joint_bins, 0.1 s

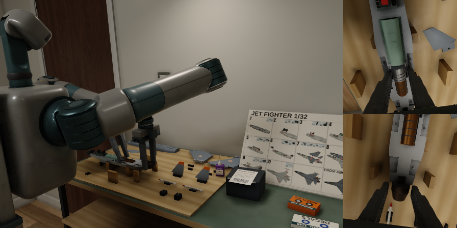R joints 104 25 -113 120 -87 69 1, 492 -83 870, 0 -1 -100, 100 0 0, 47. L joints 99 39 -108 123 -88 56 -8, 495 75 879, 0 -34 -94, 100 0 0, 34. Torso joints 647. Base. Camera -350 -816 1315, 80 57 -20, 57 -82 -6

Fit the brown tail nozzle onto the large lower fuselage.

130 128 130 128 131 129 127 93 128 128 128 128 128 128 128 67 128 128 128 128
